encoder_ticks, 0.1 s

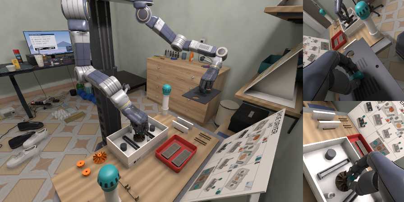R joints 36 7 -30 86 27 -63 -41, 481 -191 88, 0 0 -100, 87 49 0, 6, tips 15 35 125, 25 55 126, 6 58 125, -10 41 58, -21 40 52. L joints 42 58 -62 41 86 -87 -100, 541 296 162, 0 0 -100, 0 100 0, 9, tips 15 -35 124, 24 -59 125, 6 -59 125, -10 -41 59, -20 -38 54. Torso joints 764. Base. Camera 864 -536 529, -59 65 -48, 73 69 4
2458,2128,1705,3031,2350,1332,1584,6,15,35,125,25,55,126,6,58,125,-10,41,58,-21,40,52,2530,2711,1338,2518,3031,1056,915,9,15,-35,124,24,-59,125,6,-59,125,-10,-41,59,-20,-38,54,764,0,0,2048

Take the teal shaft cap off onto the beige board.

2463,2127,1713,3056,2337,1313,1608,0,17,58,116,22,43,121,5,49,121,-10,41,57,-21,41,51,2530,2712,1338,2519,3031,1056,916,0,17,-54,118,22,-50,122,6,-49,121,-10,-41,58,-20,-38,54,764,0,0,2048
